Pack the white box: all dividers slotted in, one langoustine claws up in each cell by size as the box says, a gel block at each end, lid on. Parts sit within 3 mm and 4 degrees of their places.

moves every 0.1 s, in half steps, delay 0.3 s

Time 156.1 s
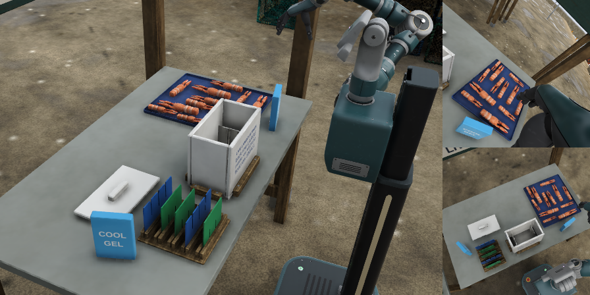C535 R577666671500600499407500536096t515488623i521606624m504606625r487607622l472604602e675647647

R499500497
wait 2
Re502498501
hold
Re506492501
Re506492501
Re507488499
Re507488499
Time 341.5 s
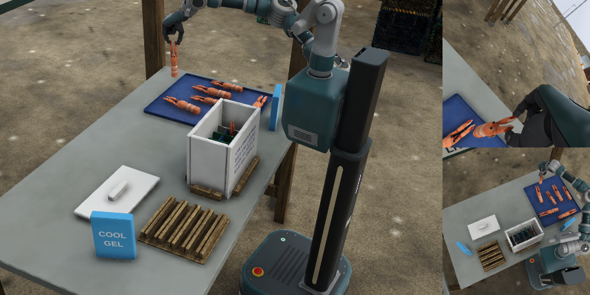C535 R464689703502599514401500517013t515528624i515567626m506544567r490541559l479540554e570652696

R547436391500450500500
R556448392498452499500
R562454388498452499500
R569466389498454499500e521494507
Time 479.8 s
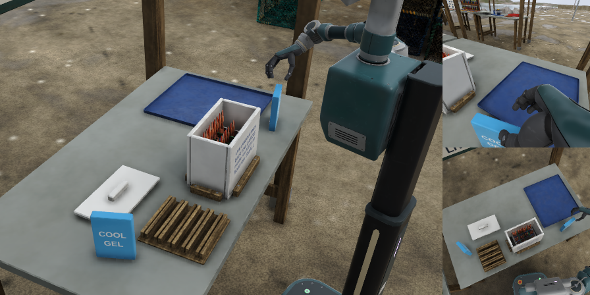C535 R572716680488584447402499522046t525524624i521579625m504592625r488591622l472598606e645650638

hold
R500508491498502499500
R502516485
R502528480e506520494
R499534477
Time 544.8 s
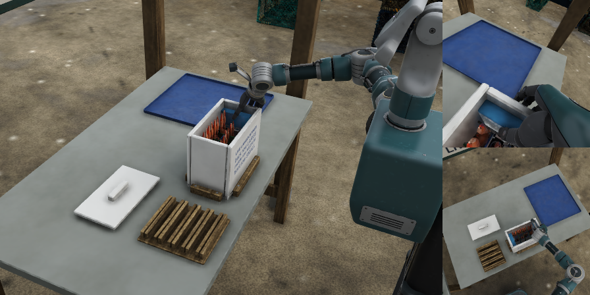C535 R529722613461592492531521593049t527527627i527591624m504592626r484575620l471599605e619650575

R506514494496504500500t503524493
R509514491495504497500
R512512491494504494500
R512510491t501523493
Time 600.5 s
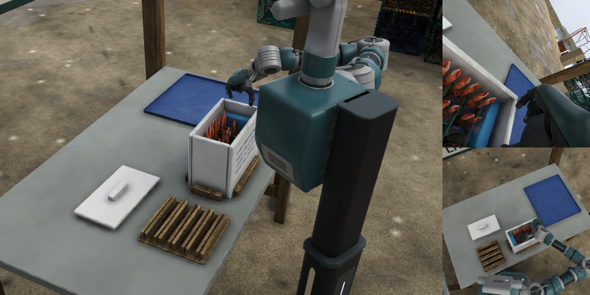C535 R528705613513597522415500552044t515506625i515587625m506544574r490540566l478539560e626650595

R490542494494486490500e478506506
R496542495497492494500e489506503
R500534496e496510500
R500522496
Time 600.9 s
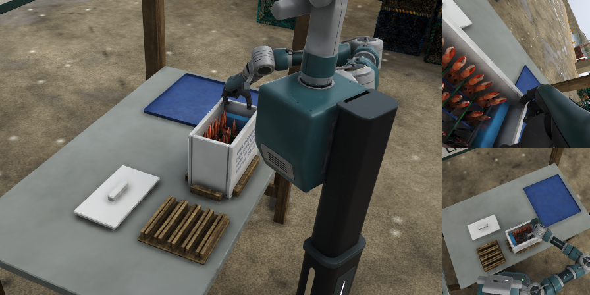C535 R526713613520596519409511541044t515506625i515587625m506544574r490540566l478539560e621651597

R499514497
R499508497
R500506496
R505506496i500501500
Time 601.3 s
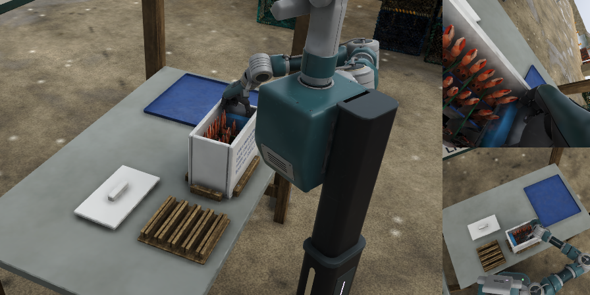C535 R526717612521596519409511540044t515506625i515587625m506544574r490540566l478539560e620652597

R507506495
R510506494i500501501
R510506494
R510506494
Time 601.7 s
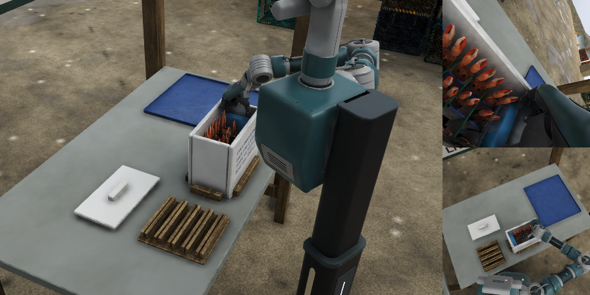C535 R526717612520596520409510540045t515506625i515588625m506544574r490540566l478539560e621653597

R509506496
Ri502496500
R505506496i502495500
Ri502494500
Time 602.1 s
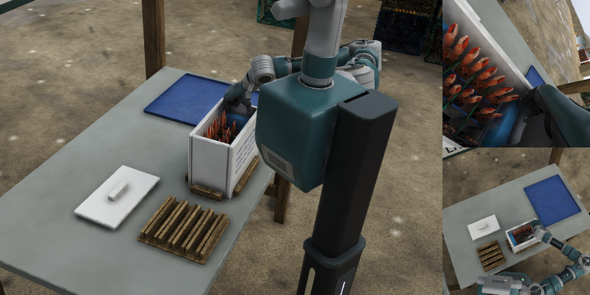C535 R527717612519596520409510540046t515506625i514591625m506544574r490540566l478539560e622652596

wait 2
R502502497i501495501
R499498497i501495501
R498492499i501494501
R498484499
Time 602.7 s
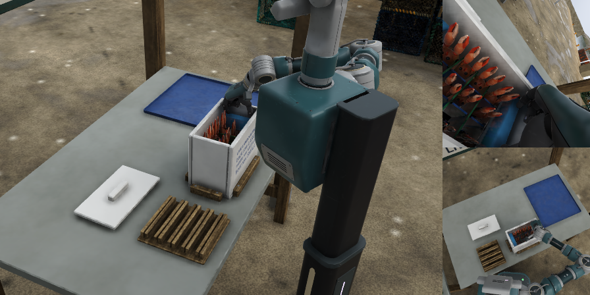C535 R528717612519596520409510540045t515506625i515589625m506544574r490540566l478539560e622652596

R497464496i500500499
R500448496502502501500i500503500
R503440502508516514500i499504500
R508448507513530526500
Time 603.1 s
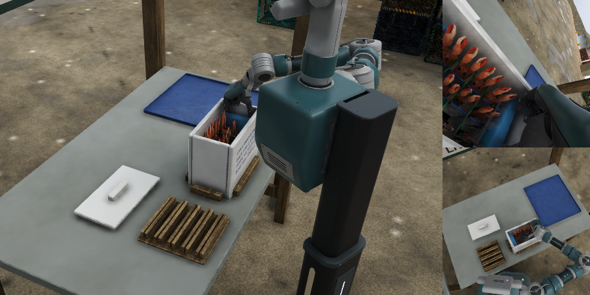C535 R527714612521596519409511540042t515506625i516583626m506544574r490540566l478539560e622651597

R506468506511524522500
R503488499
R498498499502502501500
hold
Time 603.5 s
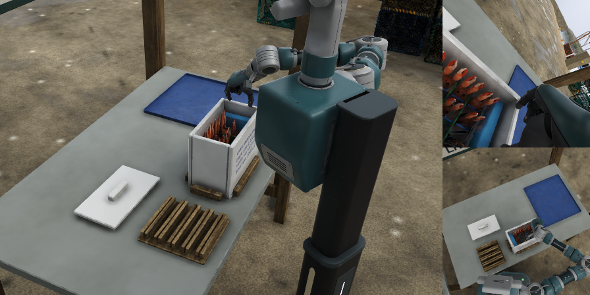C535 R528704613511597523415497553044t515506625i515587626m506544574r490540566l478539560e626650595

hold
Rt500498500i506502500m499498492r500498494l501499494
hold
Rm499498493r500498494
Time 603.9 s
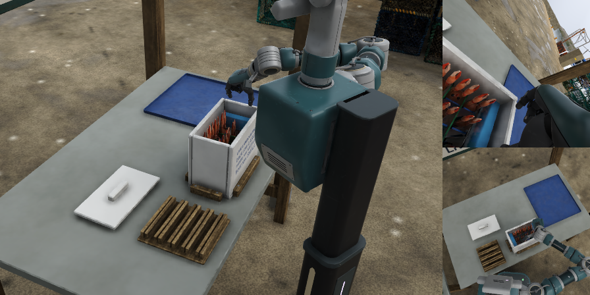C535 R528704613511597523416497554044t515506625i515587626m506544574r490540566l478539560e626650595

Rm500498496
hold
hold
hold
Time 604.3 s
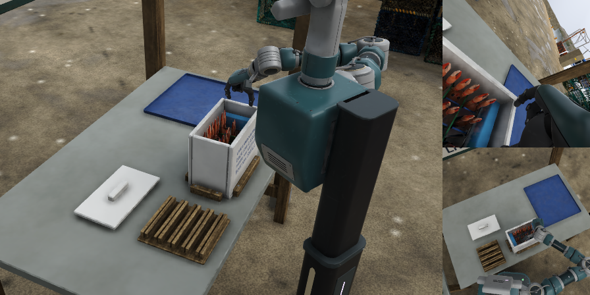C535 R528704613511597523416497554045t515505625i521589626m505541565r490538560l479538554e626650595

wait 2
R498510495500494500500
R498524492500490500500
R497544489500486500500
R497554489500486500500
R498550492
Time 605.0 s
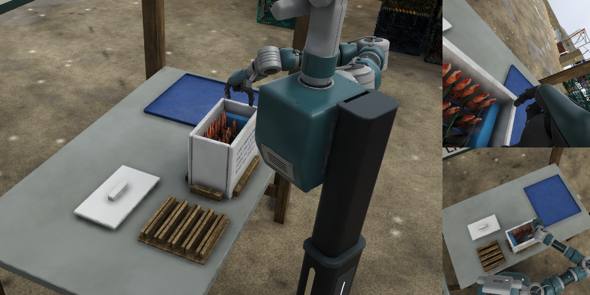C535 R528705613511597524414497551045t515505625i521589626m506540564r490538559l479538554e627650595

R498538495500496500500
R497528496e497504501
R499522497
R499514497
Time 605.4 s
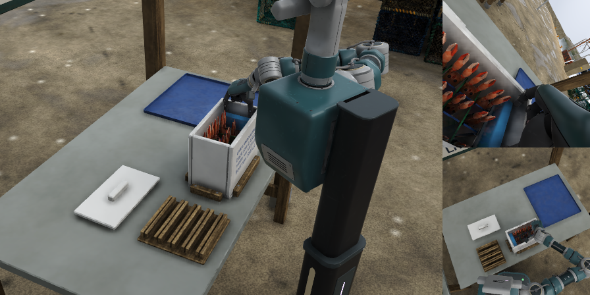C535 R527715612509597524411497545045t515505625i521589626m506540564r490538559l479538554e627654594

R503514499
R508514498t503502500
R514512496t505503500
R516512495500502500500t507503500i501501499
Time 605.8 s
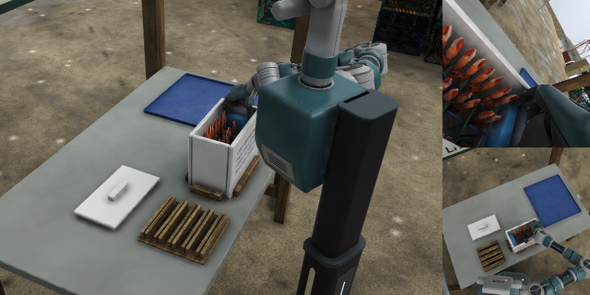C535 R527718611509597524411497545046t513503624i521589626m506540564r490538559l479538554e626654595

R516512495500506500500t507502501
R513514498502510501500t507498501i501500499
R509514500502512501500t506494501
R506514501502514501500t503490500i499499500
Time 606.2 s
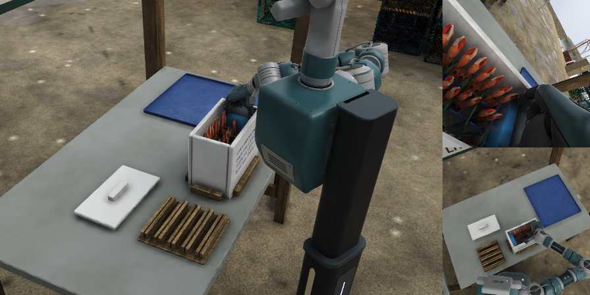C535 R529718611510597524411498546042t515508624i521590625m506540564r490538559l479538554e627654594

R506514501500514500500t502487499i498499501
R506516501498510499500t502487499i498499502
R504514500497506496500t503490499i499498502
R506506497t503494499i500499501
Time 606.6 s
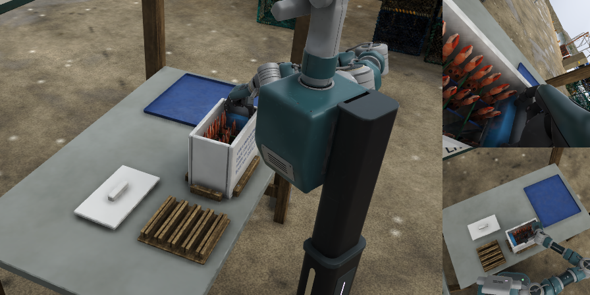C535 R529718612512596524415498552044t515506625i521589625m506540564r490538559l479538554e626655594

R506496497498502495500t503501499i501500500
R504480497i502501499
R499462497500498500500t500499499i503502498
R493444496501494503500t497499500i501501499
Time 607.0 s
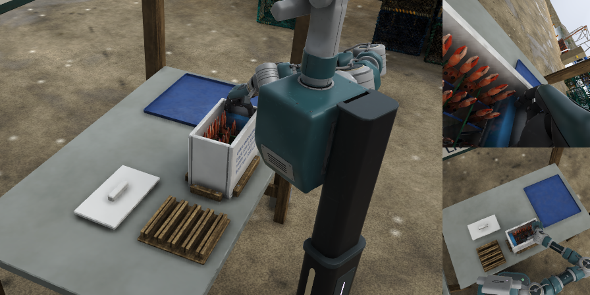C535 R529718612513597522416499555047t519503625i520589626m506540564r490538559l479538554e625655595

R491438495503494504500t495500500
R491448500t490503499i499499500
R496468503502502501500t489503499
R500484504t491502499
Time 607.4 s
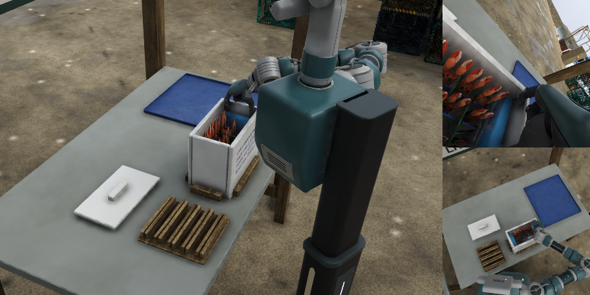C535 R529710612512597522415499553048t518503624i522590625m506540564r490538559l479538554e626652595

R500494500500502500500
hold
Rt499500500
hold
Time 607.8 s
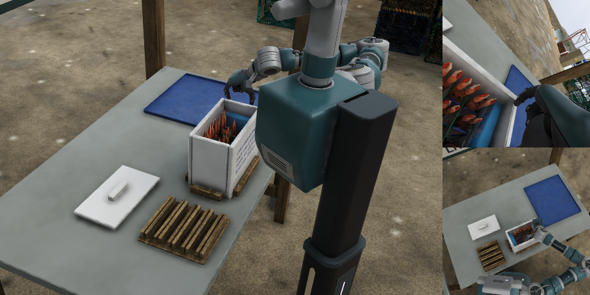C535 R528704613512597523415497553044t506506623i522589625m506540564r490538559l479538554e626650595

Rt502499501i500501501
Rt502496501i500505501m500498512
Rt505490501i501511501m499510541r500500501l500500501
Rt508486500i502510500m500541556r500501503l500500503
Rt508487499i502510498m500564544r500502506
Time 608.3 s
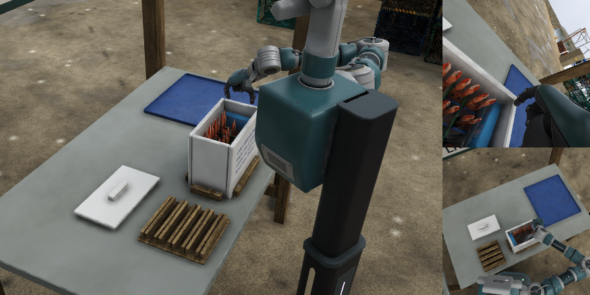C535 R528704613512597523416497554046t506504624i522592626m506539567r490538559l479538554e626650595

Rm502554519l500501504
Rm502529502
Rm501510499l500501502
hold
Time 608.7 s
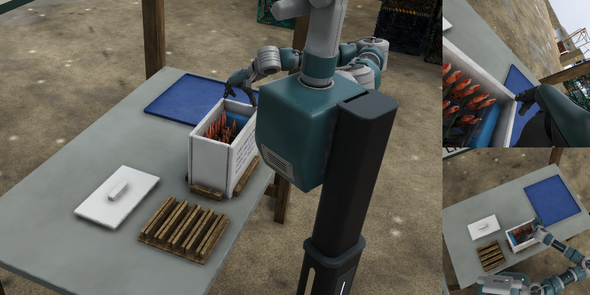C535 R528704613512597523416497554096t515489623i524605625m506596626r490539565l479538557e626650595

Rt500505501i500494501m500494500
Rt500511501i500489501m500488500
Rt500514501i500488500m500488500
Rt500513500m500488500
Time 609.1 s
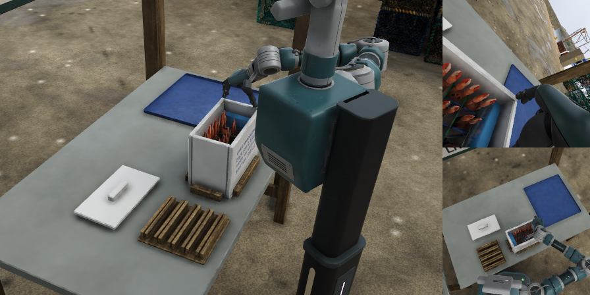C535 R528704613512597523416497554096t515489623i524604625m507604625r490540566l478539559e626650595

Rt500512500i500492499m500488500
Rt500513500i500488500m500488500
Rt500513500i500487500m500488500
Rt500511500i500487500m500488500
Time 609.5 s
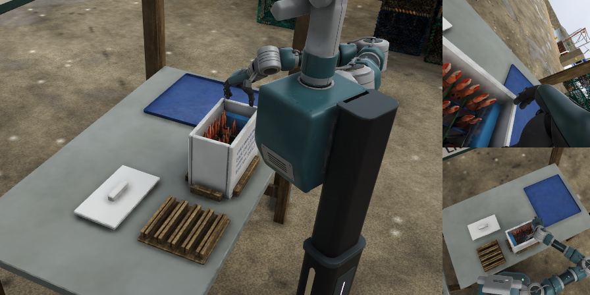C535 R528704613512597523416497554064t515508624i524588625m507585625r490540566l478539559e626650595

Rt500509500i500488500m500488500
Rt500509500i500488500m500488500
Rt500509500i500489500m500489500
Rt500509500i500495500m500494500
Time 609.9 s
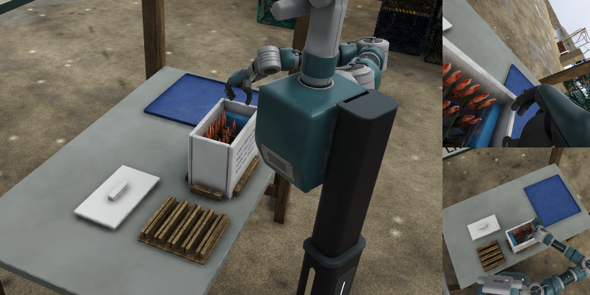C535 R528704613512597523416497554034t515522624i524571625m507570625r490540566l478539559e626650595

Rt500504500i500496500m500497500
Rt500504500
Rt500505498i500496499m500496498
Rt500502500i500499500m500499500
